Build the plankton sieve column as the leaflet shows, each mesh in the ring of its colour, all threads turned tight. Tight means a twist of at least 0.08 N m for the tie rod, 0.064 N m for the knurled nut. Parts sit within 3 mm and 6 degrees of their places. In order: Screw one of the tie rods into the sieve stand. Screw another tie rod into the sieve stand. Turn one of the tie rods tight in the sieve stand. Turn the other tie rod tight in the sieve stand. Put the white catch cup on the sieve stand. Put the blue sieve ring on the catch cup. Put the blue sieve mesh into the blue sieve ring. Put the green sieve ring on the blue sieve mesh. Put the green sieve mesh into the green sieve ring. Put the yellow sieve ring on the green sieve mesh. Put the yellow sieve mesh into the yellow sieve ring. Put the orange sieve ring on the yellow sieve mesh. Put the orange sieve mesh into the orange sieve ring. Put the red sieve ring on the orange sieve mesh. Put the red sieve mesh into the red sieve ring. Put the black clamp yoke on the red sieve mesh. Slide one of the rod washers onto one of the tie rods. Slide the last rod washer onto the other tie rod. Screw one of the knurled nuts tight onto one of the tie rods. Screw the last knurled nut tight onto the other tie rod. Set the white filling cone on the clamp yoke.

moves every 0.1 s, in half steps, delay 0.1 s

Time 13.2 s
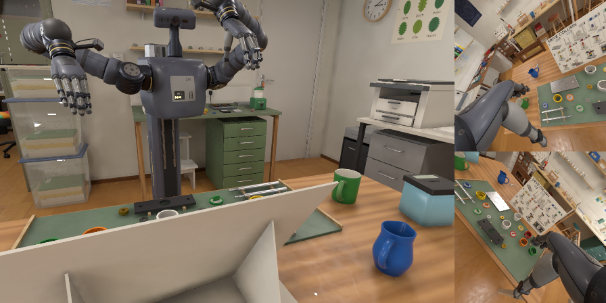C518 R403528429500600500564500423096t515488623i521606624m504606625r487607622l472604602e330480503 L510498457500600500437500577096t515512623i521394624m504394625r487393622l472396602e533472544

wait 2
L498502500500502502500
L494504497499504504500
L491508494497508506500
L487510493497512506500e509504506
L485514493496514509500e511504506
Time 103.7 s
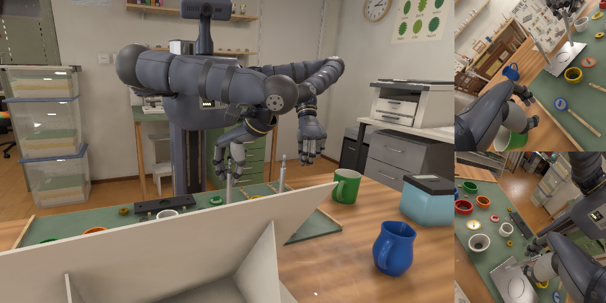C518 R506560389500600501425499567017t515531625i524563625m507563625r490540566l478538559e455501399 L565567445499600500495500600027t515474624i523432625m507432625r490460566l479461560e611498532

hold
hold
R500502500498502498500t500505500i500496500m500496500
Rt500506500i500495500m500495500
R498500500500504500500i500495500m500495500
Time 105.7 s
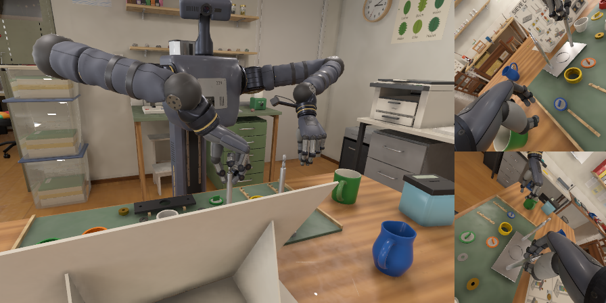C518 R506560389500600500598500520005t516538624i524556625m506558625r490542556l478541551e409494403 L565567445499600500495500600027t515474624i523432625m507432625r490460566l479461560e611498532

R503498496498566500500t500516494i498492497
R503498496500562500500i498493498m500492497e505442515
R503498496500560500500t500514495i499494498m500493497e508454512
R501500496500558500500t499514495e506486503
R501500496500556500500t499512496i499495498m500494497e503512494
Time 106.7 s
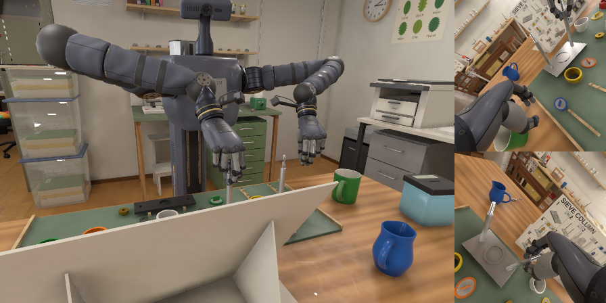C518 R506560390501600501539500408006t515536624i524556625m506558625r490543556l478542551e418491401 L565567445499600500495500600027t515474624i523432625m507432625r490460566l479461560e611498532

R499500494500608502500t499510497i499498499e606484488
R499500496500610502500t499509497i499499500m500497499e611478496
R497500495500610502500t500509497m500498499e604488501
R496500497500610502500
R496500497502610502500t502509498i500500499e584496510
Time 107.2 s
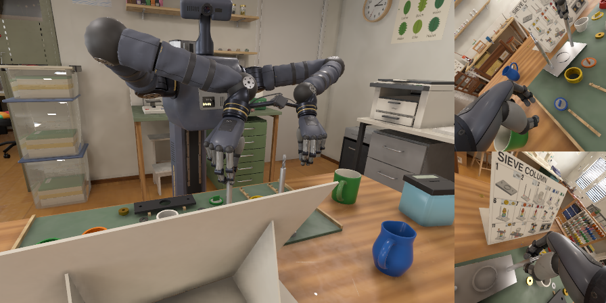C518 R506560389502600499441500420007t513535625i523555625m506558625r490543556l478542551e445489400 L565567445499600500495500600027t515474624i523432625m507432625r490460566l479461560e611498532

R496500499504608503500e577476521
R498500500502608502500r500500501l501500501e569474523
R498500500502596502500t503511496i500499500e548490515
R498500500502554500500t503512496m500497499
R496500499502518500500i499497499r500500499
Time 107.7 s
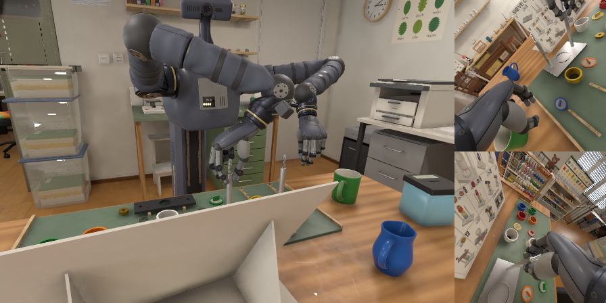C518 R506560389500600499400500491006t513536624i524556624m506558625r490543557l478542551e459486404 L565567444499600500495500600027t515474624i523432625m507432625r490460566l479461560e611498532

Rt503512496m500495498l500500499
Rt503513496
R498500500502496500500t502509498i500498500m500497499
R498498500500484500500t500502500i500499500m500499500l500500501
R498498500500464500500t500499500i500501500m500501500r500500501
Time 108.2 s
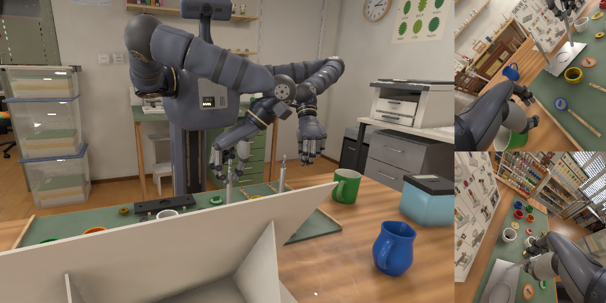C518 R506560389500600499401500488007t513535625i523556625m507558625r490543556l478542551e459485404 L565567444499600500495500600027t515474624i523432625m507432625r490460566l479461560e611498532

R498500500502430500500t500498500i500503500m500503500e477478502
R498500500502402500500t500497499i500504500m500504500
R498500502500394500500i500502500e449472501
R500500502500392500500i500501500m500501500
R500500502500392500500
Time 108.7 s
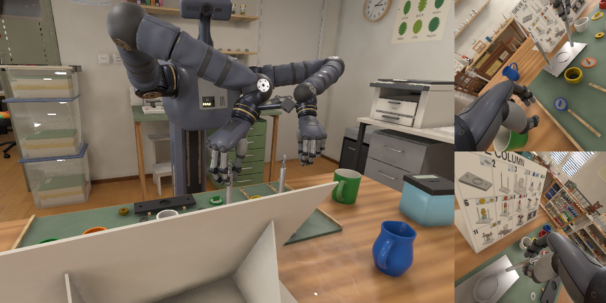C518 R506560389500600500437500422015t514531624i523559624m507562625r490543557l478542552e451480404 L565567444499600500495500600027t515474624i523432625m507432625r490460566l479461560e611498532

R500500502500394500500
R500500500500394500500t501500500i500502500r500498503l501498502e393520494
R498500500500392500500m500501500r500499503l500499503
R498500500500392500500i500502500r500497504l501498505
R500498500500398498500i500502501r500499506l500500503e406524513
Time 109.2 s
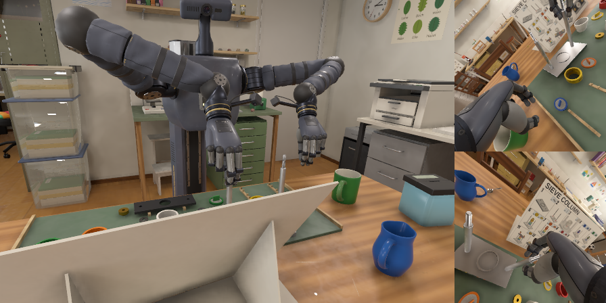C518 R506560389499600500545500411016t514531624i523561624m507563625r490541560l478540555e419484403 L565567444499600500495500600027t515474624i523432625m507432625r490460566l479461560e611498532

R500498500500412498500l500500503
R500500498500424498500l500500502
R500502498500428500500r500500502
R498500498500434500500l501500501
R498500498502438498500l501500501e480540496
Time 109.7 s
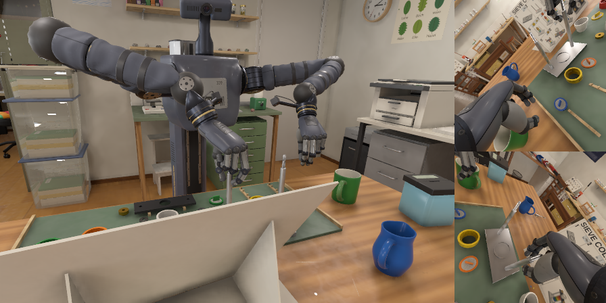C518 R506560389499600499594500465017t514531624i523563625m507563625r490540566l478540558e407489405 L565567444499600500495500600027t515474624i523432625m507432625r490460566l479461560e611498532

R500500498502436498500
R498500498500432500500l500499501
R500500498498428500500
R502500500500424500500
R500500500500412500500
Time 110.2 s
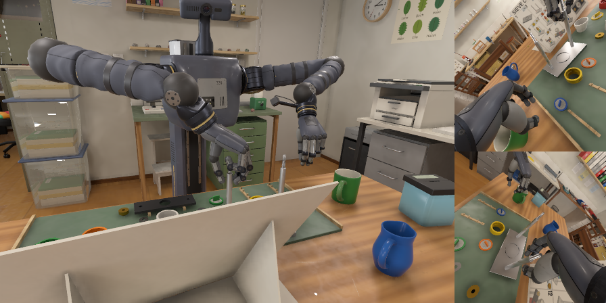C518 R506560389500600499597500523017t514531624i523563625m507563625r490540566l478539560e407498403 L565567444499600500495500600027t515474624i523432625m507432625r490460566l479461560e611498532

R500500500500398500500e574522475
R502500500500392500500
R502500500500392500500e601510481
R502502500500392502500
R500500500498392502500e605498495
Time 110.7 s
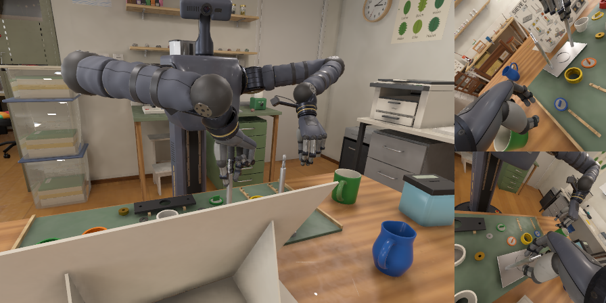C518 R506560389501600500525500597017t514531624i523563625m507563625r490540566l478539560e433505397 L565567444500600500495500600027t515474624i523432625m507432625r490460566l479461560e611498532

R500500500497392504500
R500498500497396504500
R500500500497432504500
R498500498498476502500e518490503
hold
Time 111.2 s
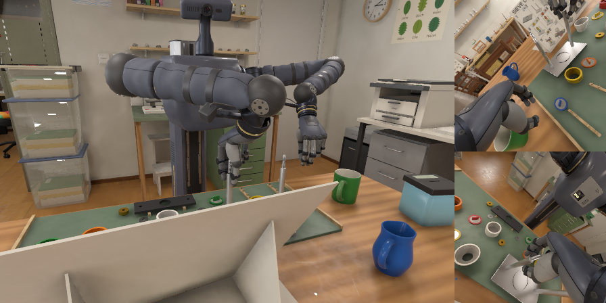C518 R506560389501600500456500590017t514531624i523563625m507563625r490540566l478539560e449505398 L565567445499600500495500600027t515474624i523432625m507432625r490460566l479461560e611498532

hold
R500502500t501502500i500496500m500497500
R502502500500502502500t501504500i500495500m500495500
R500502502500504502500i500495500
R498500500498506502500t500503500m500497500
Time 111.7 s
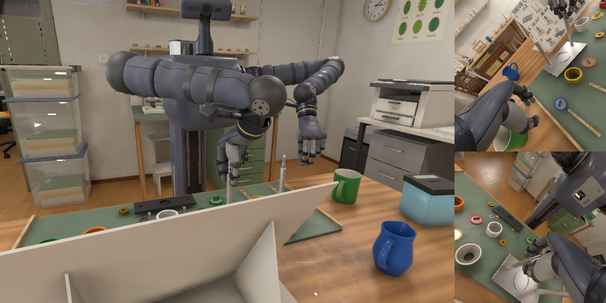C518 R506561389500600500457500590010t515534624i523558626m507559625r490540566l478539560e450504398 L565567445499600500495500600027t515474624i523432625m507432625r490460566l479461560e611498532

R498500500498514500500t500503499i500497499m500498499
R500500500500526500500t501512496i499494497m499494497r500500497l501501498
R500500500500558500500t502516494i499492497m499492496
R500500500500590500500i499494498r500500497l501501497e430500495
R498498500500604498500i498493498m500492497r500500497
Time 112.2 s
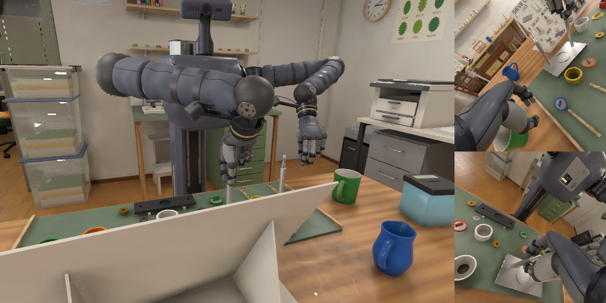C518 R506561389499600499500501600005t515537623i524556625m506558624r490540563l479540557e441504397 L565567444499600500495500600027t515474624i523432625m507432625r490460566l479461560e611498532

R498498500498608498500t502516494i498491497m500491496r500500497l500500498e395498505
R500498500498608498500t502518493i498490496m500490495r500500497l500500498e394492512
R500498500498608498500t503519493m499489495r500500497l500500498
R500498498498606498500t502518493m499490495l500501498e410478524
R500498498498602498500t502516494i498492497m499491496r500501497l500501498e430464525
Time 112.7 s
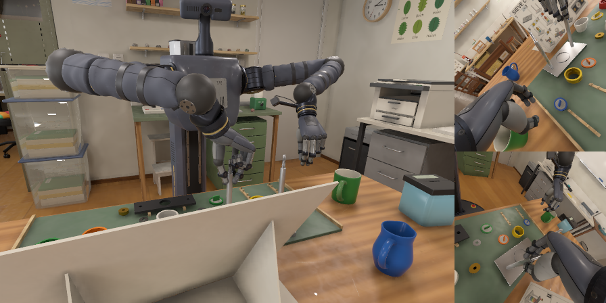C518 R506561389498600499580502559005t515537623i524556625m506557625r490540559l479540554e419503399 L565567445499600500495500600027t515474624i523432625m507432625r490460566l479461560e611498532

R500498498498588498500t502515495l500501498e451460523
R500498498498574498500t501514495i498492497m500493497l500501498
R500498498498568498500t501513495i498493497m500494497r500501499e485460515
R500500498500566500500t501512496
R500500498500564500500t500511496m500495497r500502499e503480505
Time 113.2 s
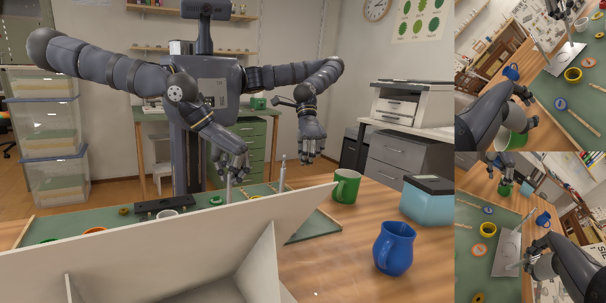C518 R506561389499600499599501487005t516537623i524556625m506556624r490541557l478542551e406493404 L565567445499600500495500600027t515474624i523432625m507432625r490460566l479461560e611498532

R500500498500562500500m500495498e500508498
R500500498500568500500t500513496r499501499e504526491
R500498498498580500500t501514495m500494497e522540482
R501498496498590500500t501515495i498492497
R501498496498600500500t501514495
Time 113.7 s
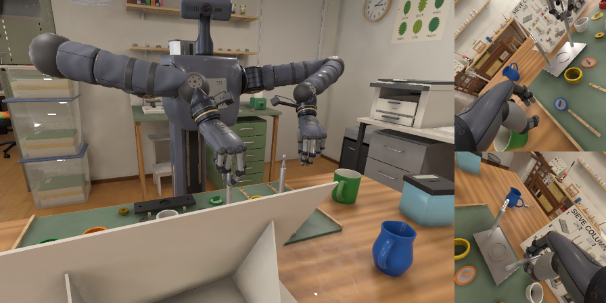C518 R506561389499600500561501421005t516536624i524556625m506556624r490543556l478542551e412496402 L565567445499600500495500600027t515474624i523432625m507432625r490460566l479461560e611498532

R501498496498606500500
R501500496498608500500e603490483
R499498496500610500500e607482492
R499498496500610500500t501514495i499494498m500495498e604484499
R498498498500608502500e598476508
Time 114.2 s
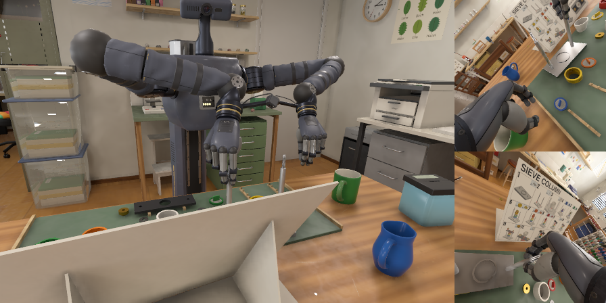C518 R506561389501600500464500407005t515535624i523555625m506556624r490543556l478542551e438494398 L565567445499600500495500600027t515474624i523432625m507432625r490460566l479461560e611498532

R498500498500608502500e592456519
R496498497500610502500e583454526
R496498497500610500500e569466525
R496498497500604500500t502513496m500495498e552490516
R498498498502568500500i499496499
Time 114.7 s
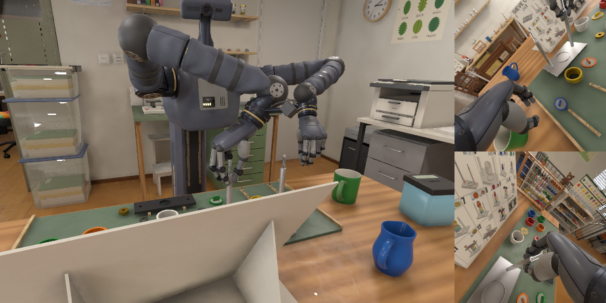C518 R506561389499600499402499482005t514535624i524555625m507557625r490543556l478542551e459486404 L565567445499600500495500600027t515474624i523432625m507432625r490460566l479461560e611498532

Rt503512496m499495498
R496498499500504498500
Rt503511497i499497499m500496498
Rt502510497
Rt502508498i499498499m500498499
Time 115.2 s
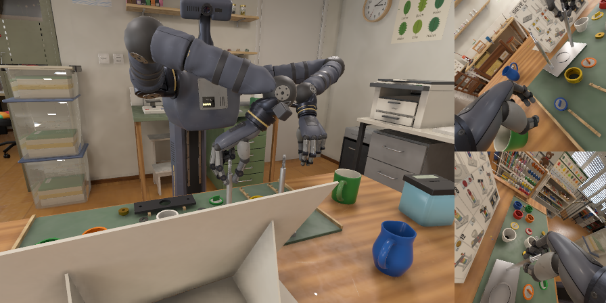C518 R506561389499600499400499492006t514535624i524555625m506557625r490543556l478542551e459487404 L565567444499600500495500600027t515474624i523432625m507432625r490460566l479461560e611498532

R498498498502488500500t501503499i500499499m499499499e499488504
R498498498502472500500t500499500i500501500m499500500
R498498500500440500500t500498500i500502500m500502500
R498500500500410500500t500498500i500503500m500503500
R498500500502396500500t500498500i500504500m500504500e451470501
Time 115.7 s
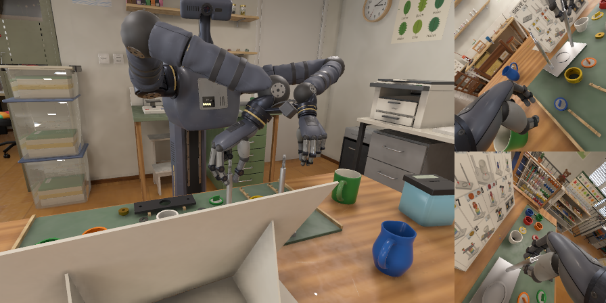C518 R506561389499600499413499450011t515532624i524557625m506559625r490543556l478542551e455483404 L565567444499600500495500600027t515474624i523432625m507432625r490460566l479461560e611498532

R498500500502392500500
R500498502500392500500t500499499i500501500e425480498
R500500502500392500500
R500500500502392500500i500501500r500500501e394522490
R498500500502394500500t500501500i500502500m500501500r500499502l500500503
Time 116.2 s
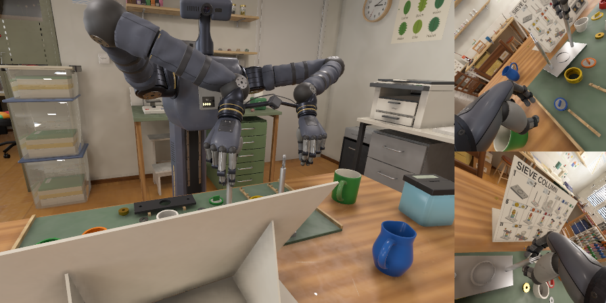C518 R506560389499600500499500400016t515530623i524560625m506561625r490543556l478542551e433480403 L565567445499600500495500600027t515474624i523432625m507432625r490460566l479461560e611498532

R498500500502394498500t500501501i500503500m501501500r500498506l501498505e384546500
R500500500500394498500r500499504l501497504
R498500498500406500500r501497504l501498504
R498500500502418500500r500499505l500499504
R500500500502426498500l500500503
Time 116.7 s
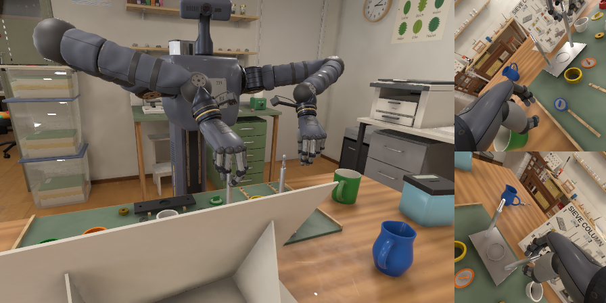C518 R506560389498600499580501440017t515531624i524563625m507562625r490539563l479539558e409489404 L565567444499600500495500600027t515474624i523432625m507432625r490460566l479461560e611498532

R500500498502432498500
R499502496502434498500
R501500496500434498500
R500500498500432500500
R500500500500428500500
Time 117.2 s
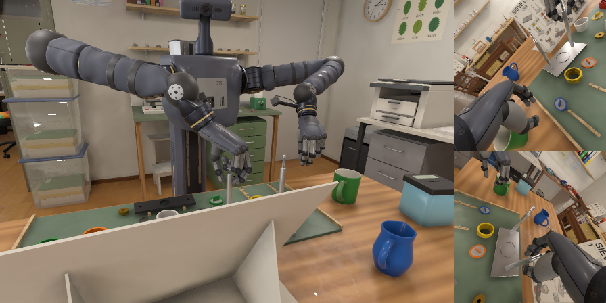C518 R506561389499600499600501501017t515531624i524563625m507562625r490540565l478539559e407496403 L565567444499600500495500600027t515474624i523432625m507432625r490460566l479461560e611498532

R500500500502424500500
R500500500502414500500
R502500500500400500500e570522477
R502500500500394500500
R502500500500392500500e597512482
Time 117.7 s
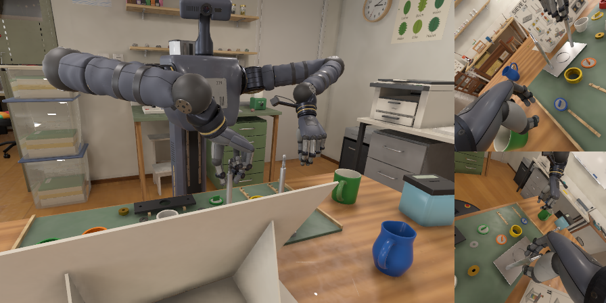C518 R506560389500600499564501577017t515531624i524563625m507562625r490540565l478539559e422504398 L565567444500600500495500600027t515474624i523432625m507432625r490460566l479461560e611498532

R500502500500390502500
R500500500500390502500e605502495
R500500500500392502500
R500500500497396504500e584492508
R500500498497430504500
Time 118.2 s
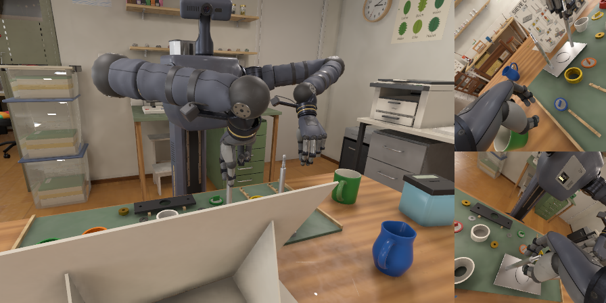C518 R506560389501600501476500597017t515531624i524563625m507562625r490540565l478539559e443505397 L565567444500600500495500600027t515474624i523432625m507432625r490460566l479461560e611498532

R498498498497472504500
hold
hold
R500502500500502500500t500503500i500499500m500498500
R500502500500504500500t500505500i500497500m500496500
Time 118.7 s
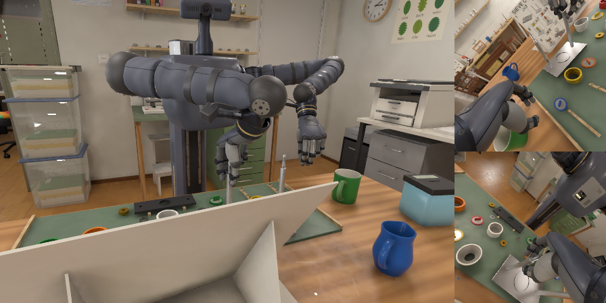C518 R506560389499600500455500590016t515531624i524563625m507562625r490540565l478539559e450504398 L565567444499600500495500600027t515474624i523432625m507432625r490460566l479461560e611498532

R498500500498504500500m500496500
R498500500498506500500i500496500m500497500
R500500500500512500500i500500501m500499500
R500500500500524500500t502512496i499497499m499495498r500501499l501500499
R500500500500558498500t503520492i498493497m499491495r500500497l501500497e456498496
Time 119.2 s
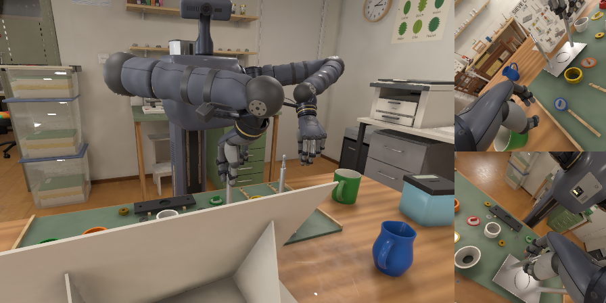C518 R506561389499600499466501594009t515535624i523559625m506559625r490540565l478539559e448505397 L565567445499600500495500600027t515474624i523432625m507432625r490460566l479461560e611498532

R498500500500590498500t503520492m499490495
R498498500500604500500t502520492i499493497m500490495r500500497l501500497
R498498502500606498500i499492497r500500497e402496504
R498498502500606498500t502520492m500489495l501501498
R500498500500606498500r500501497l500500498e401486518
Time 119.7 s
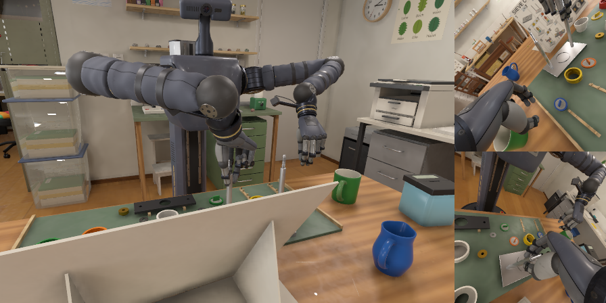C518 R506561389499600499556501583005t515538624i523558624m507558625r490540561l479539555e424504398 L565567444499600500495500600027t515474624i523432625m507432625r490460566l479461560e611498532

R500498500498604498500
R500498500498602498500t501518493r500501497l500500498e426474525
R500498500500588498500e447460524
R500498498500574498500t500517494i499493498m499490496r500501498l500501498
R500498498500570500500t500516494i499494498
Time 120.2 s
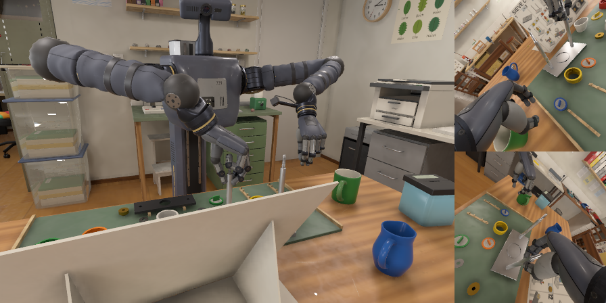C518 R506561389499600500599501515005t516538624i524558624m507558625r490541557l479540552e409498402 L565567445499600500495500600027t515474624i523432625m507432625r490460566l479461560e611498532

R500498498498568500500t500516494m499491496r500501499l500501499
R500498498498564500500t500514495i499495498m499492496r500502499l500501499e495486505
R500500498500564500500t500513495e496514497
R500500498500570500500t499512496i499496499m499493497l500501500e504528491
R501498496500580500500e519538483
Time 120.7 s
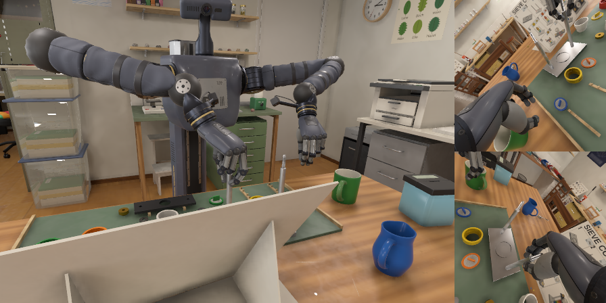C518 R506561389499600500585501448005t515538624i524558625m506557625r490543556l478541551e406495404 L565567445499600500495500600027t515474624i523432625m507432625r490460566l479461560e611498532

R501498496498590500500
R501498496498598500500m500495497
R501500494498604500500t499512496m500496498
R501500494500606500500t499511496i499497498m500497498e601486482
R499498496500606500500t500511496i499498499m500498499e607476492
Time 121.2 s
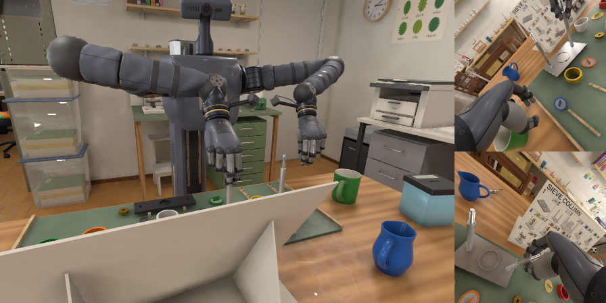C518 R506561389500600500519500402005t514536624i524557625m506556624r490543556l478542551e420497399 L565567445499600500495500600027t515474624i523432625m507432625r490460566l479461560e611498532

R499498496500608502500t501511497i499499500
R498500498500608502500t503514496i499498500e600472507
R498500498502606502500t505515495m500497499e596452518
R499500496502606502500t506513496i499497499m500498499e585458522
R499500496500608502500t507511497i500498499m500499500e573470522
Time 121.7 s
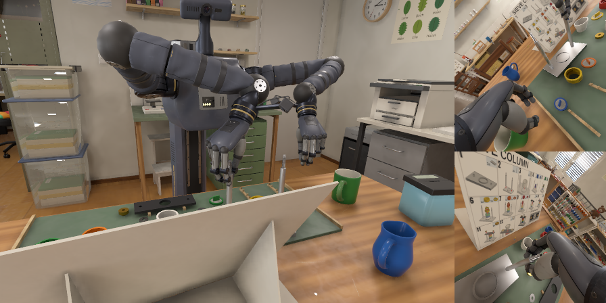C518 R506561389501600500427500432004t510537624i523557625m506555624r490543556l478542551e446490400 L565567445500600500495500600027t515474624i523432625m507432625r490460566l479461560e611498532

R499498496500598502500t509509497m500501500e554482518
R499498496500558500500t510508498
Rt510507498i499499499m500499500
Rt511507498i499497499
Rt511509498
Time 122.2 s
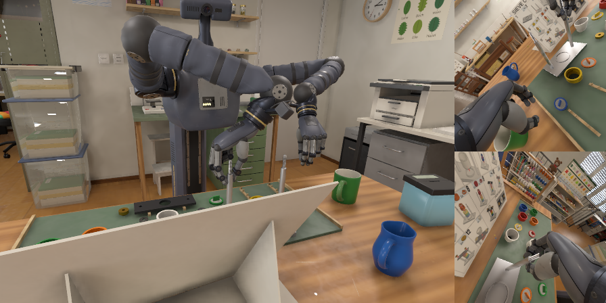C518 R506561390500600499402500481003t509538623i523558624m506554624r490543556l478542551e458486403 L565567445499600500495500600027t515474624i523432625m507432625r490460566l479461560e611498532

R499498494502498500500t508507498m500499499
R499500494502486500500t502502500i500499500m500501500
R499500494500468500500t499499500i500501500m500502500
R499498494500434500500t500498500i500503500m500504501
R499500496502404500500t502497500i500504500m500504501e457472500
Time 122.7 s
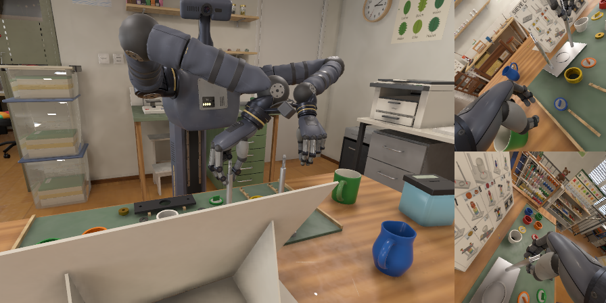C518 R506561389500600499411499455008t506535624i523559624m506556624r490543556l478542551e455485403 L565567445499600500495500600027t515474624i523432625m507432625r490460566l479461560e611498532

R500500498502394500500t503498500i500504500m500504500
R500498500500392500500i500500499
R498500500500392500500i500499500e416484500
R498500502500402498500t501500499
R498500502498438489500
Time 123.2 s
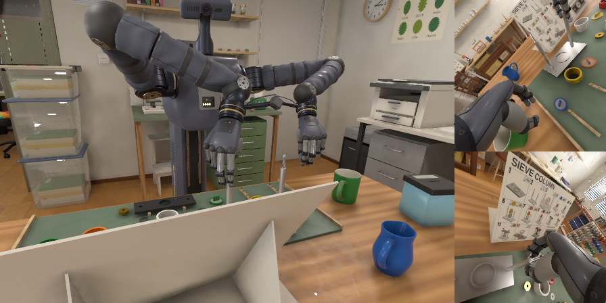C518 R506561389500600500491500400013t509532623i523561624m506560624r490543556l478542551e435480403 L565567444499600500495500600027t515474624i523432625m507432625r490460566l479461560e611498532

R496500499498470479500
R496502499501482474500t502498501i500501501m500502501r500498504l501498502e425536496
R494502499503484472500t503498501i500502500r500499504l501498503e419550497
R492502499504484470500i500502500m500502501l501498503
R492502499504484470500t503499500m500502500r500500503l500499505
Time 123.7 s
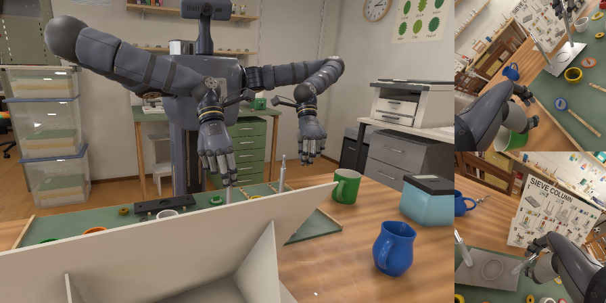C518 R506561389524597503513500401017t512530624i523562625m506562625r490542559l479540554e414490402 L565567444499600500495500600027t515474624i523432625m507432625r490460566l479461560e611498532

R494502499504484470500t502499501m500502501r499500503
R496502497506484471500t502500501i500501501l500500503
R496502497508484471500r500500502
R494502497508484471500t501500500r500500502l501500502
R494502497507484473500
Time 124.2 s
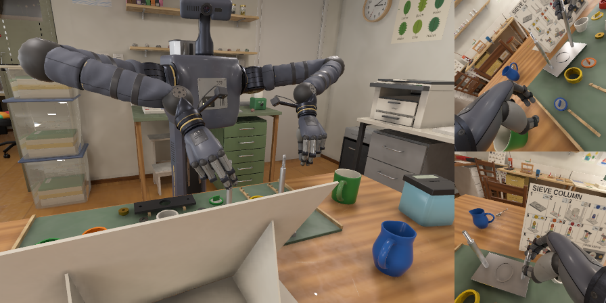C518 R505561388548586514528500404019t515530625i523564626m506564626r490542563l479539558e397500407 L565567444499600500495500600027t515474624i523432625m507432625r490460566l479461560e611498532

R496502497509484475500r500499501
R496502497508488481500r500499501
R496502499505492487500
R498500500502494490500r500499501
R500500498501496492500
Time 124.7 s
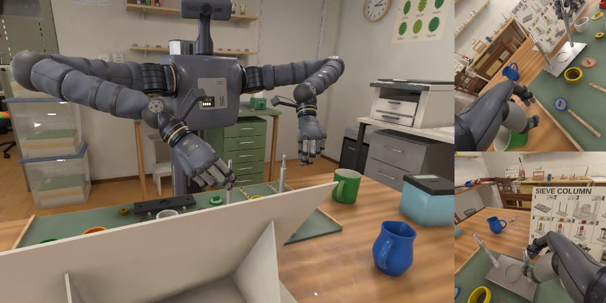C518 R505561388560577524538499408019t515530625i523564626m506564626r490541565l479539560e390504411 L565567444499600500495500600027t515474624i523432625m507432625r490460566l479461560e611498532

hold
hold
Rt500501500i500498500m500498500
Rt500505500i500494500m500494500
Rt500505500i500494500
Rt500505500i500493500m500494500
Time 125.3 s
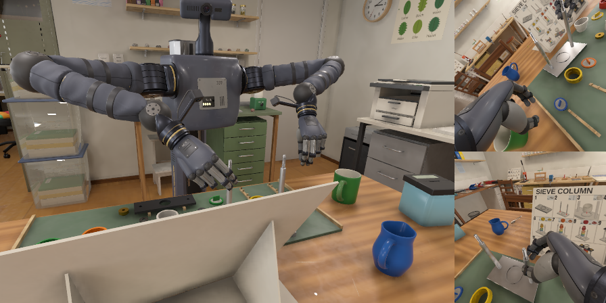C518 R505561388561575525539499408013t515532625i523560626m506560626r490540566l479539560e389505411 L565567444499600500495500600027t515474624i523432625m507432625r490460566l479461560e611498532

Rt500500499i500493500m500494500
Ri500498499m500494499
Rt500505499i500496499m500499499
R500500502t502519495i498492497m500495497r500500499l500500499
Rt503529489i497486494m499490494r500500497l500500497
